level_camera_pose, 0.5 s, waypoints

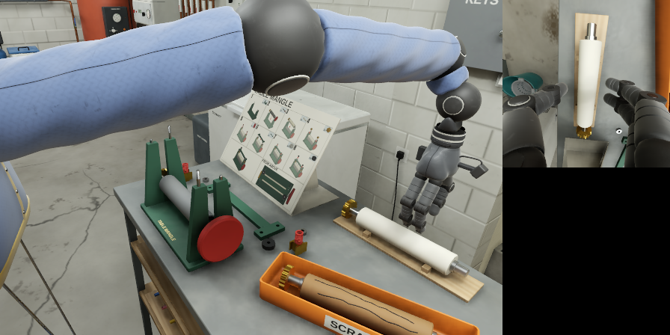R 403 457 678, -1 100 0, -78 0 -62, 66, tips 0 -45 176, 15 43 178, -15 44 178. Camera 581, 1 45 89, 100 -2 0
R601614419499600500422500438066t500500500i500500500m500500500

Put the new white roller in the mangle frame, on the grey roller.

R594624426500600500422500438066
